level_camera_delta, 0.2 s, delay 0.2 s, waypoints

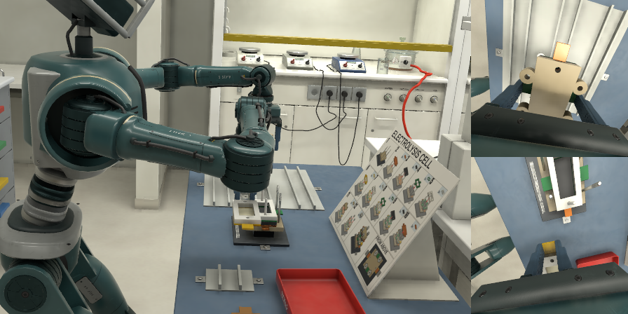R 47 490 1294, -1 100 0, 100 1 3, 23. L 94 480 1727, 0 100 -1, 100 0 4, 95. Base. Camera 619, 2 29 96, 100 -5 0

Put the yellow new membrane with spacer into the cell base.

R524486583500499499477 L500498500500499501490 B500500500
